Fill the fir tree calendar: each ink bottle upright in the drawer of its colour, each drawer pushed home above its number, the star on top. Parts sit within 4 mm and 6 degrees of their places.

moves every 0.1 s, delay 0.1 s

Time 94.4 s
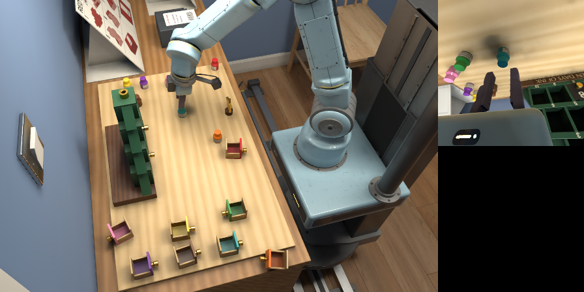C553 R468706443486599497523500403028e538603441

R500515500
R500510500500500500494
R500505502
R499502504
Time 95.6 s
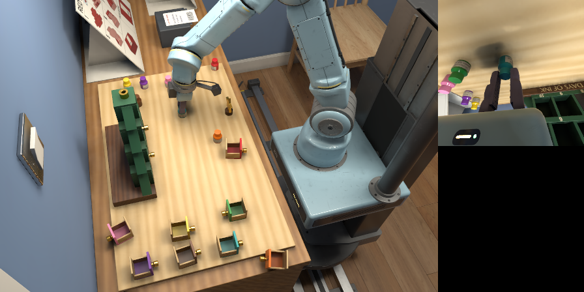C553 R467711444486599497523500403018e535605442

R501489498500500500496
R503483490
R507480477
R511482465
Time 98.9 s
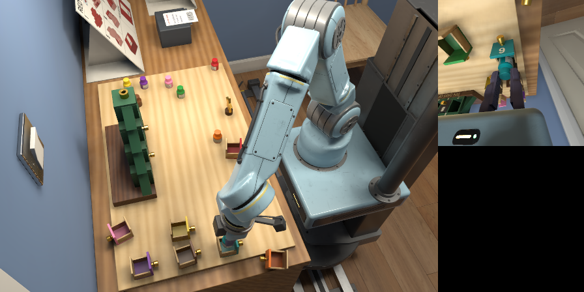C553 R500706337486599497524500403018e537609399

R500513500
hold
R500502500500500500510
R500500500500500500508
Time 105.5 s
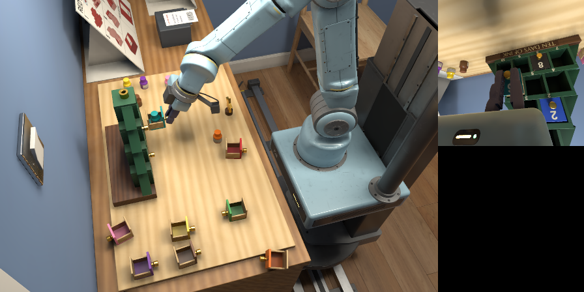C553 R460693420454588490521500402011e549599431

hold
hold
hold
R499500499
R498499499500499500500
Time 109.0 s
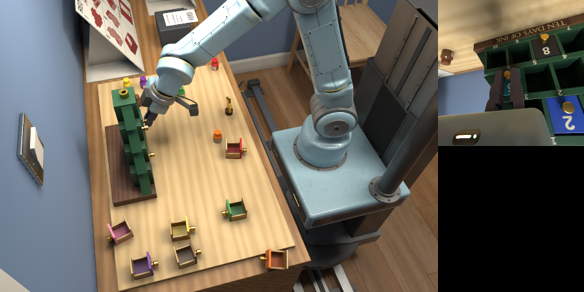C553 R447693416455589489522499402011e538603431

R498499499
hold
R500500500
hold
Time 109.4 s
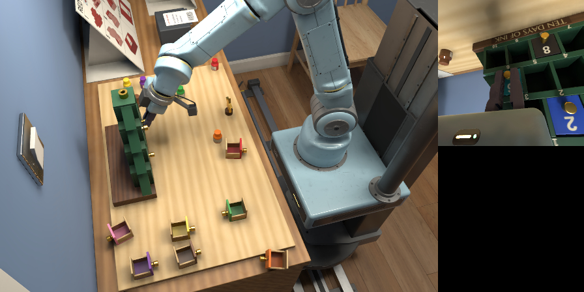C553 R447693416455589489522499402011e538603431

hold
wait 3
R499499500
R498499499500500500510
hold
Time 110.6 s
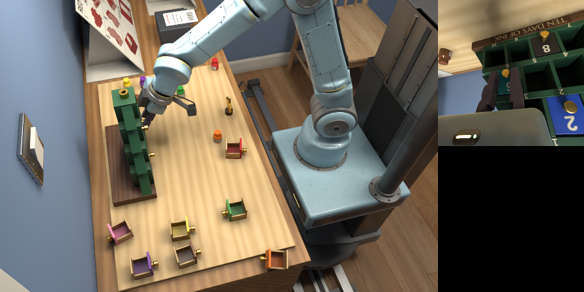C553 R446693416455589489522499402021e538603431

R510499501
R514498505
R517498515501499498500
R517499525501498496507
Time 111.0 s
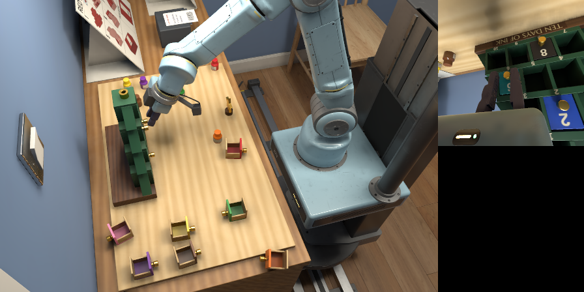C553 R451692418455589489522499402021e543601432

R508502537502498493500
R497503545502497491500
R486505545503496489500
R478505542503496489500
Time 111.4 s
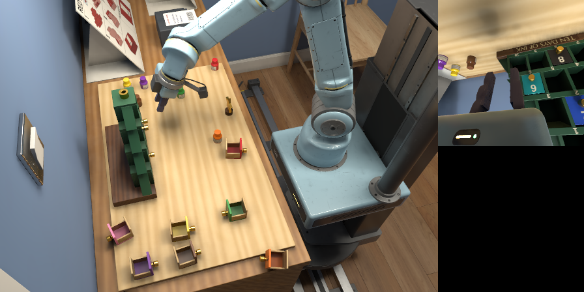C553 R453693434465593490526499403028e539603439

R469505535504496489500
R464506531504496490500
R465510523503497492500
R470514518503498494500
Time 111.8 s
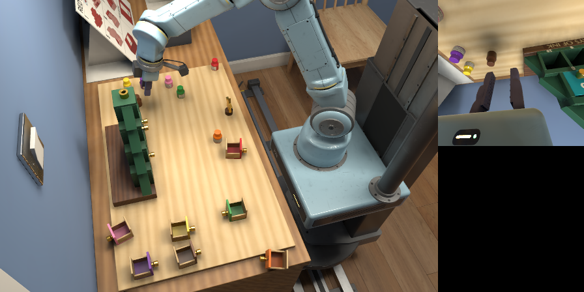C553 R440696449481598493532500405028e521612445

R481514510502499496500
R492512504501499498500
R498507501
hold
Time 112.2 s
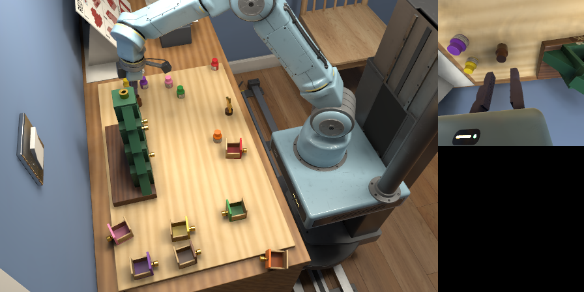C553 R433701453487599495534500406028e514617446

hold
hold
R501504501
R501510502
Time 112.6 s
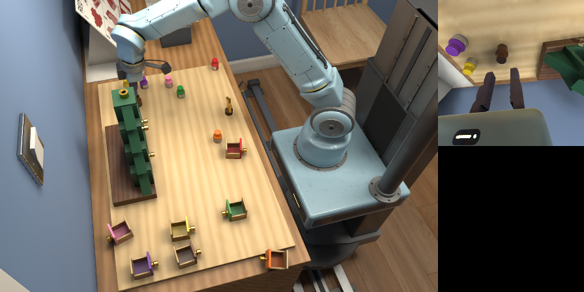C553 R433702453486599495534500406028e514617446

R501517502
R501520502
R501517501
R500510501500500500494
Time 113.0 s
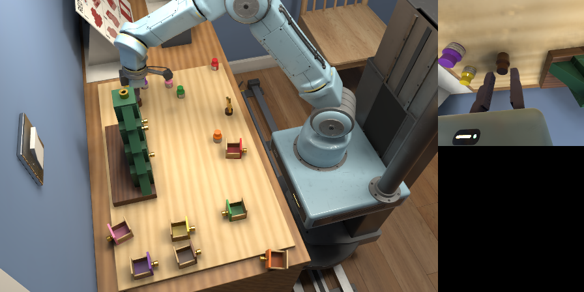C553 R433710454487599495534500406028e511620447

R499504502
R499502504
R499501503
hold
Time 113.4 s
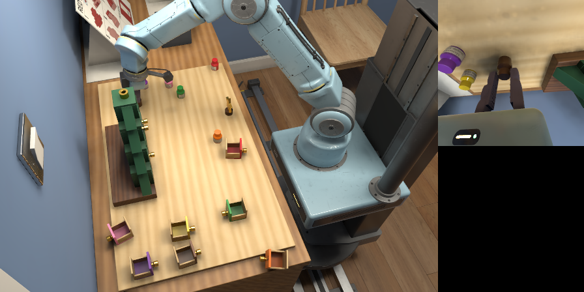C553 R433711455487599495534500406022e511620448

hold
R500500500500500500492
hold
hold
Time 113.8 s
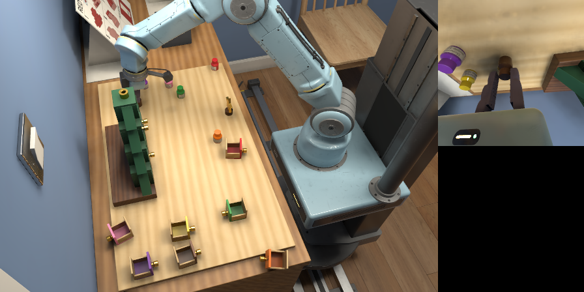C553 R433711455487599495534500406018e511620448

hold
R500498500
R501492499500500500496
R503485496
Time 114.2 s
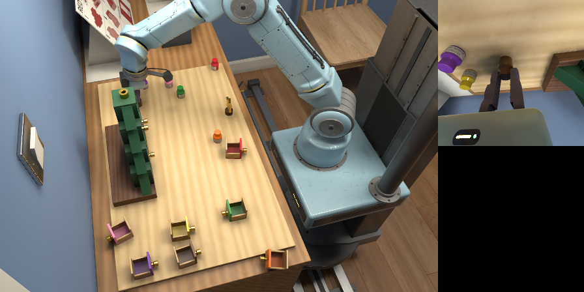C553 R433710455487599495534500406017e511620448

R512481485
R521481474
R528484466
R531489462
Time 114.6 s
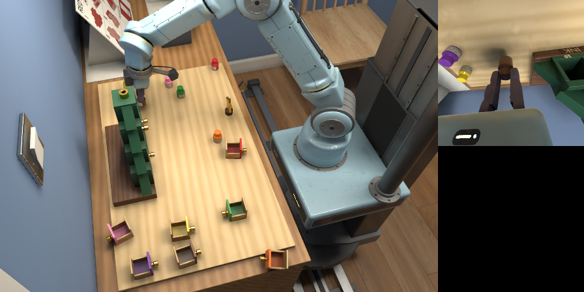C553 R442702443486599495534500406017e520613442

R533493459
R533496459
R533497459
R531497459
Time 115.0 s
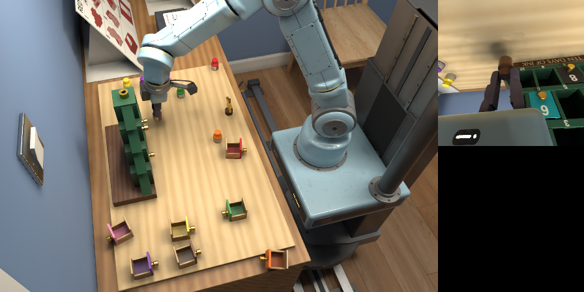C553 R455700427486599496534500406017e531606434

R530497457
R528497457
R525497455
R522497453
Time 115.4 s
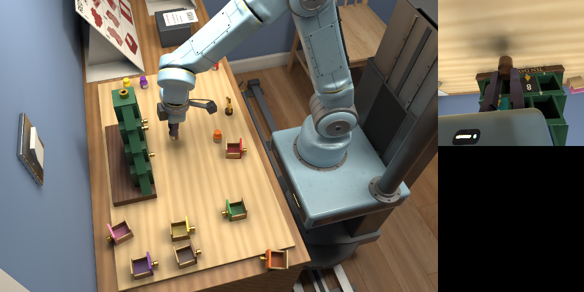C553 R467698408487599495534500406017e540602427

R519498452500500500500
R516497451
R512497450
R509497450
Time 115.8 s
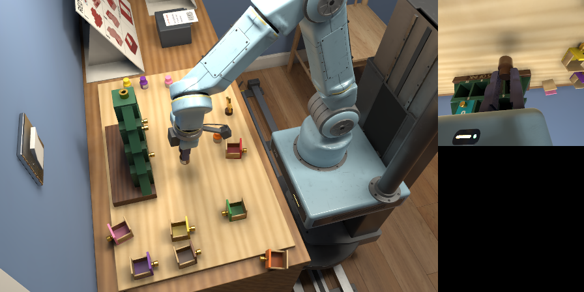C553 R474697386487599496534500406017e542602421

R506498448500500500500
R504498448
R502498448
R501497449
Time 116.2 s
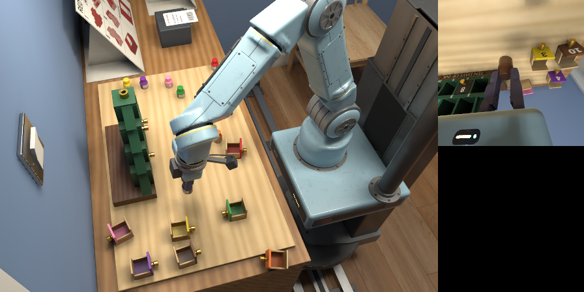C553 R477696361487599496534500406017e538605411

R500498448
R500498449
R501499452
R501501455
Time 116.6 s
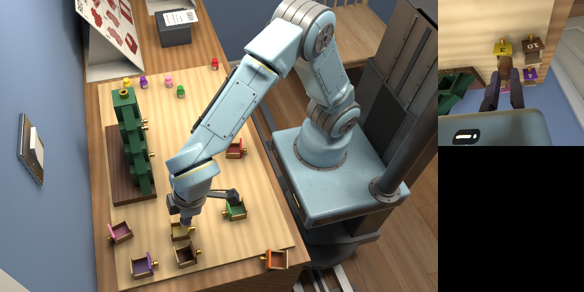C553 R477695341487599496534500406017e533611399

R500503468
R500503482
R500501493
hold
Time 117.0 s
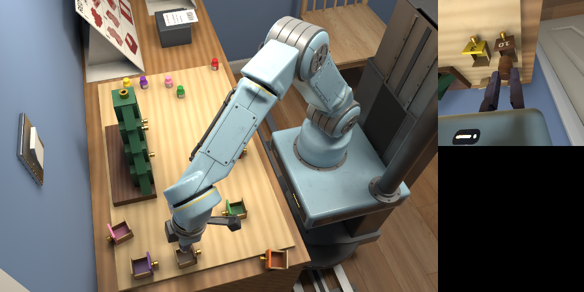C553 R477696332487599495534500406017e531614393

hold
R499509500500499501500
R498518499
R498525498500499500500
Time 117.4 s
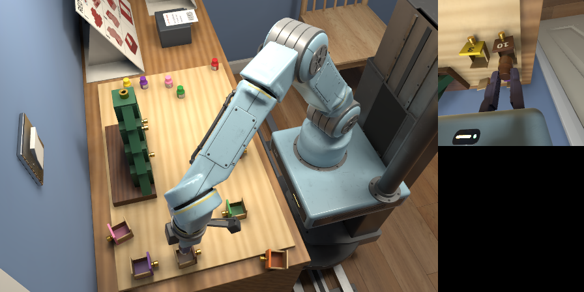C553 R476700331486599495534500406017e530615392

R499527499
R500522500
R501512500
R501505500
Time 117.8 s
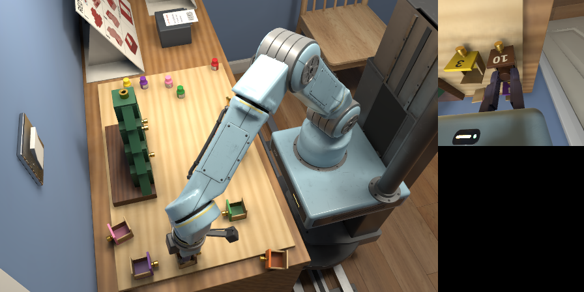C553 R476709331486599495535500406017e527618390

R500503500500500500510
R500501500500500500508
hold
hold
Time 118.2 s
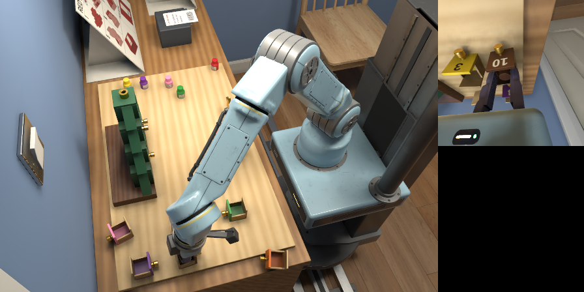C553 R476710331486599495535500406026e527618390

R500499500
R500498499
R501496498
R501493498
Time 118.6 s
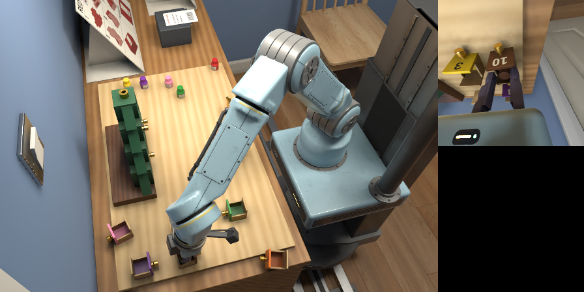C553 R476709331486599495535500406026e527618390

R501491500499500502500
R504490502498501506500
R509491503496502510500
R512496504495503513500
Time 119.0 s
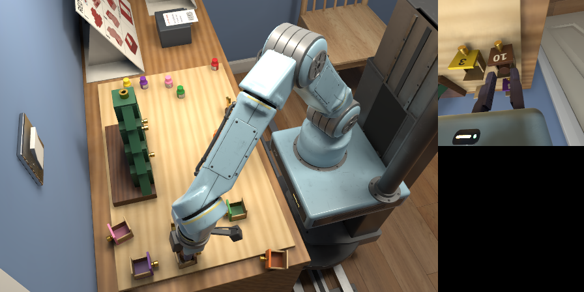C553 R479705331476597491533500406026e533614392

R514502506495503514500
R514505506496502513500
R512505505496502512500
R509504503497502509500
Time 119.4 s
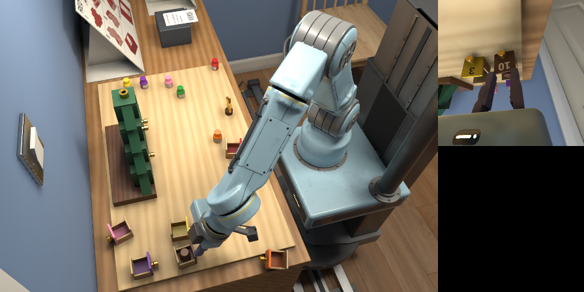C553 R485707334458590486530500405026e545609391

R506502502498501505500
R502502501
hold
R500500500
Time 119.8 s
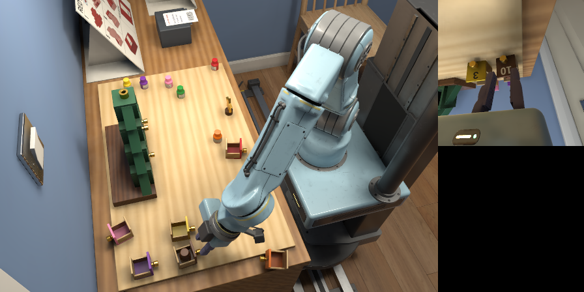C553 R486707334455588486529499404026e548609390

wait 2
R498504499
R497509499
R496516499500501501500
R497518499
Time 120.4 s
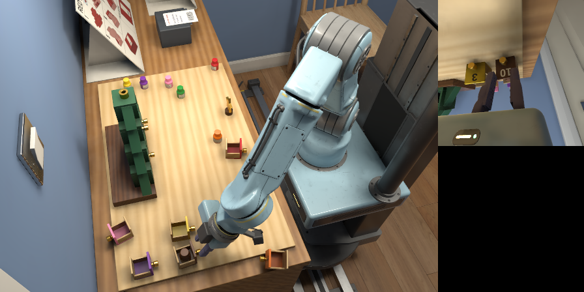C553 R485710334455588486529500404026e547610387

R499515499
R500509500500500500490
R499504503
R499502504
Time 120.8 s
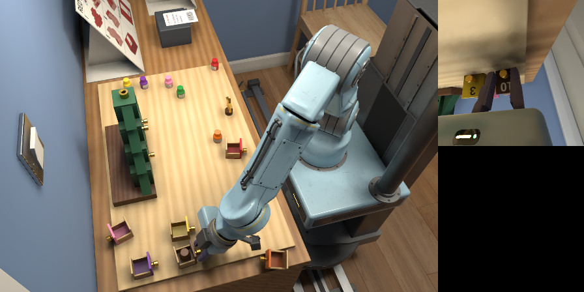C553 R485716334454588486529500404024e547612384

R499501503
R500500501
hold
R500500500500500500484
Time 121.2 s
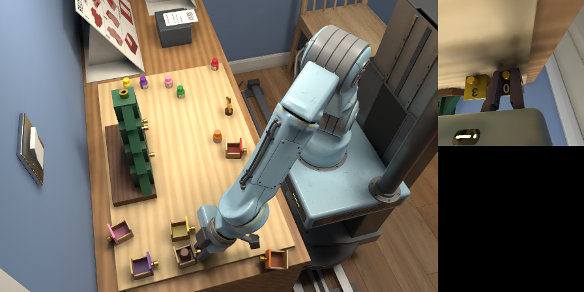C553 R484716335454588486529500404016e547612384

hold
hold
hold
hold
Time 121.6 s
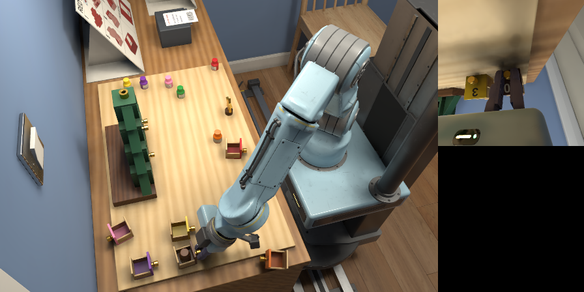C553 R484716335454588486529500404011e547612384

hold
R500496500
R500488500
R500477501
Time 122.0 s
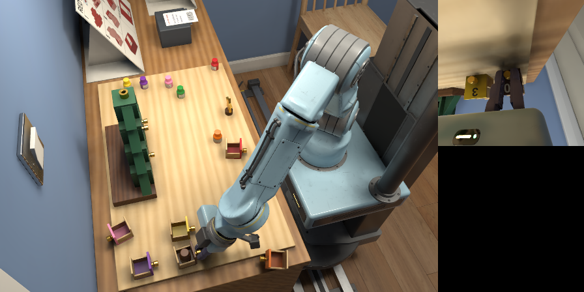C553 R484714335454588486529500404011e547611385

R500468501
R499469506
R496478517500501499500
R493487531
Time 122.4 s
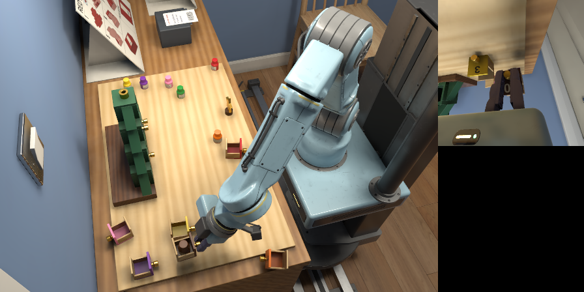C553 R484703337454588486529500404011e549606395

R491492544500501500500
R489496552
R489498553500502500500
R489499554
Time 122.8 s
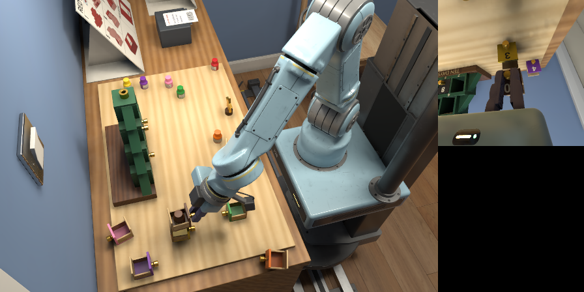C553 R479700356454588487527500404011e550602407

R489500553501501500500
R489500553501502500500
R489500554500502500500
R489501553
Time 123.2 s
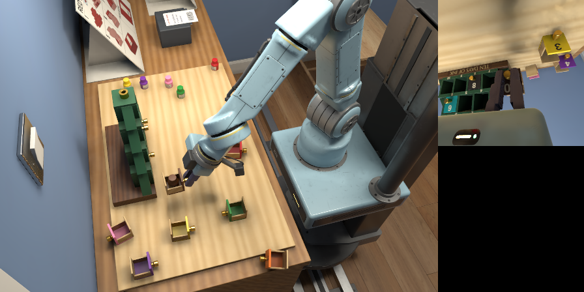C553 R475699380454588488524500403011e551600418

R488501553500501500500
R489502552500502500500
R489503553e496500517
R489506553500501500500e493501516
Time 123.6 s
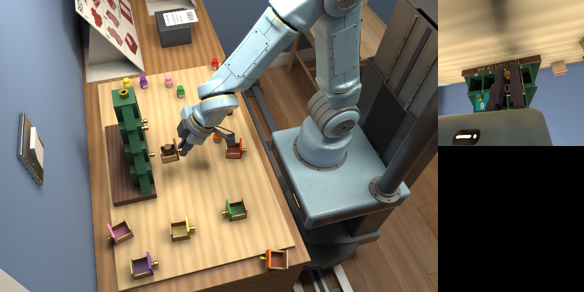C553 R470700403454588489522500402011e550599426

R489511551e487503517
R485514544501501500500
R480513529
R479510515
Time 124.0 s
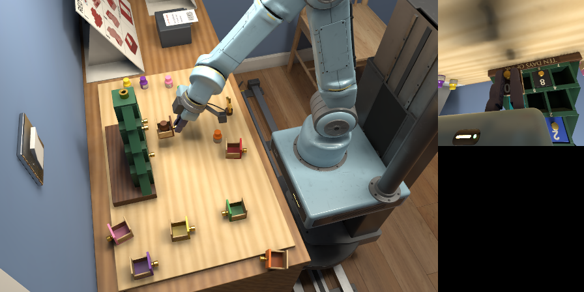C553 R464705423454588491521500402011e543601433

R482505505
R489501499
hold
hold
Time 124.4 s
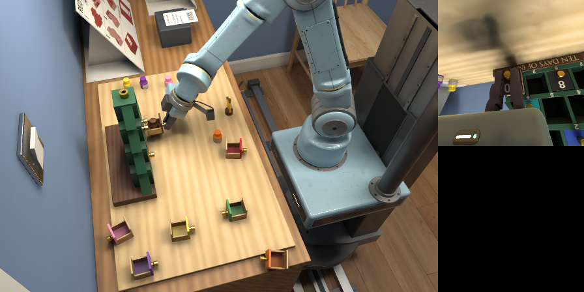C553 R457707425454588491521500402011e538603434

R500499500
hold
R499499500
R498499499
R497499499
R496499499499499500500
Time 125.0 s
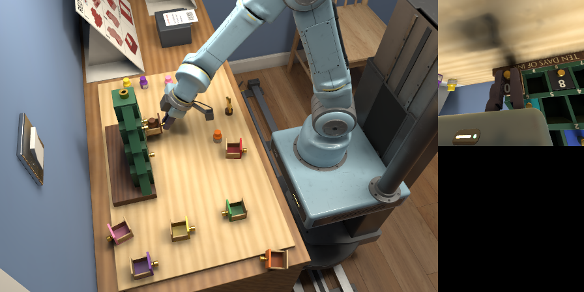C553 R457707425454588491521501402011e538603434

R495500498
R495500499
R494500498
R494500499
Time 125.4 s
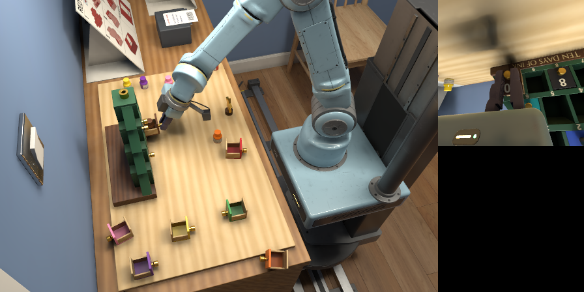C553 R455707425454588490522500402011e536604434

R494500499
R495500498
R495500498
R495500498
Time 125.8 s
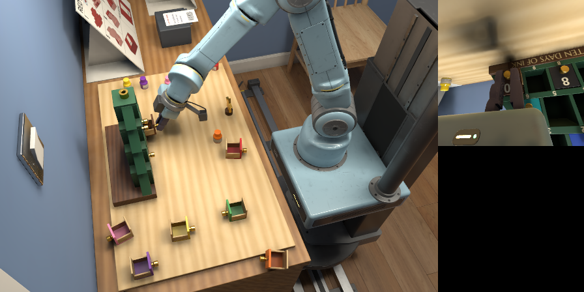C553 R452707424454588489521500402011e534604434

R494499499
R494500499
R495500499
R495500498
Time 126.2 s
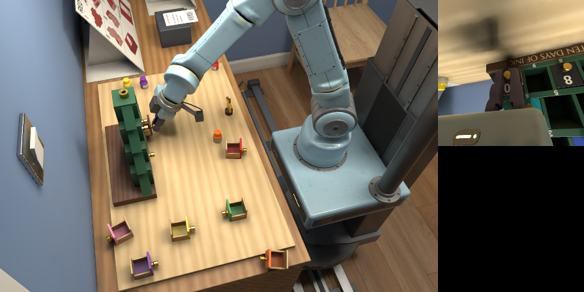C553 R450707423454588489522500402011e532605433

R494500498
R494500498
R495500499
R495499499
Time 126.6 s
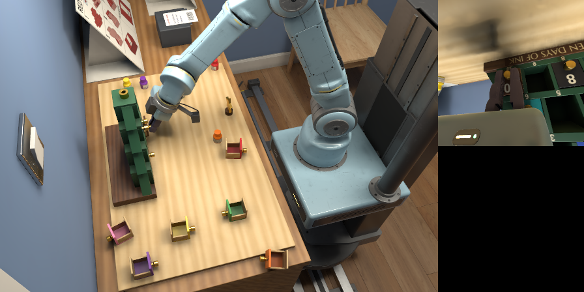C553 R447707423454588489522500402011e531606433

R496500499
R497500499
R497500499
hold
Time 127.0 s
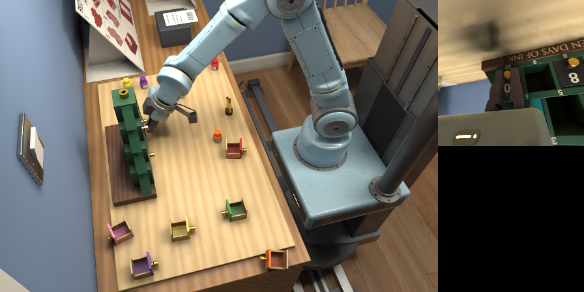C553 R446707422454588489522500402011e530606432

R498500500
R499499500
hold
R500500500
hold
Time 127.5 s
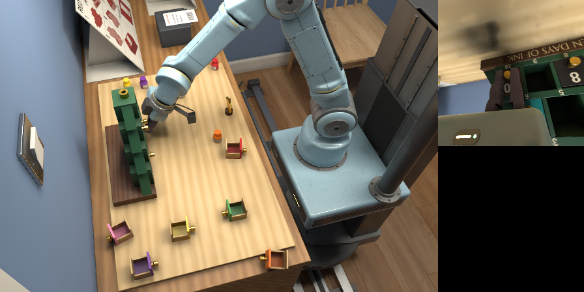C553 R445707422454588489522500402011e529606432

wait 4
R500499500500500500510
hold
hold
hold
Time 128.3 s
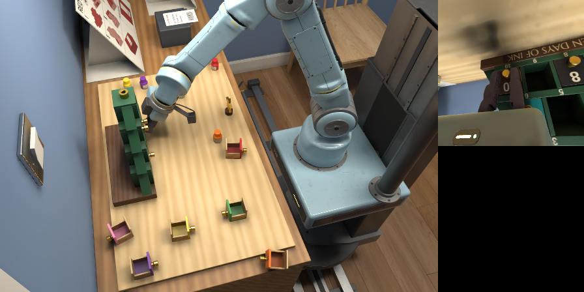C553 R445707422454588489522500402021e530606432

R501500500
R502500499
R507500500500501500500
R514499502
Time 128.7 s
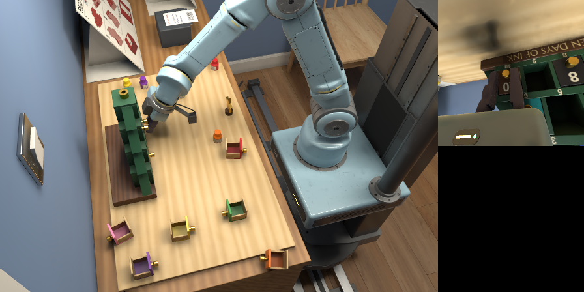C553 R447707422454588490521500402021e531606432

R517495507500502499500
R515491514500505499500
R504489522501508499507
R488487530501510499500
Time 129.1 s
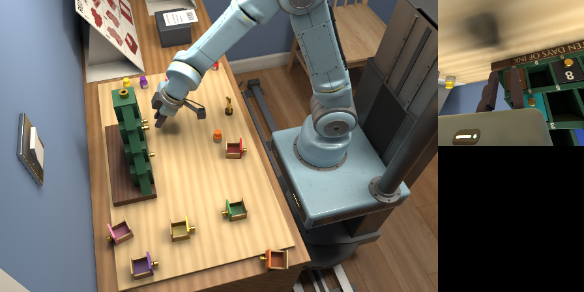C553 R452703428454589493514500401021e537603432

R474489536500511499500
R470491540500512499500
R468492541500513499500
R468494541500513500500
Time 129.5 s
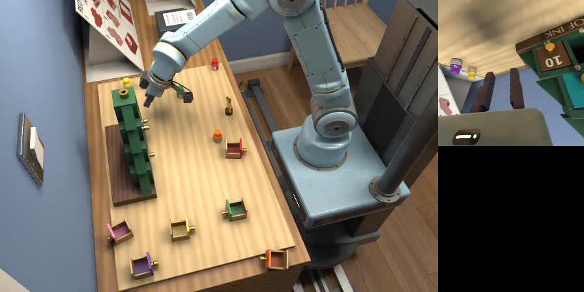C553 R438699447455589503494500400028e530606434

R468495541501513500500
R468496542501513499500
R469499540500512499500
R471503538500512499500
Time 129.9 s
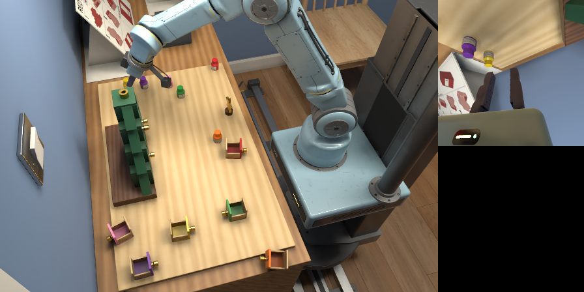C553 R426698463457590510477500403028e518613437

R478506529500510500500
R487509516500506500500
R495507507500503500500
R498504502
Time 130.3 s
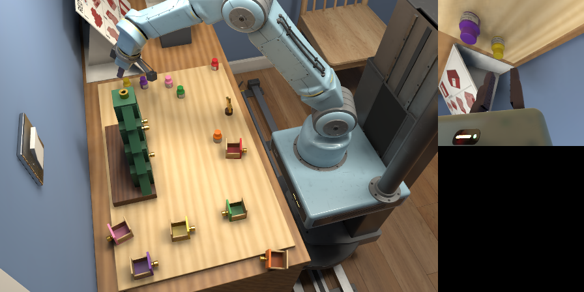C553 R420701471459590514467500406028e510619439

hold
hold
R501505501
R502510503
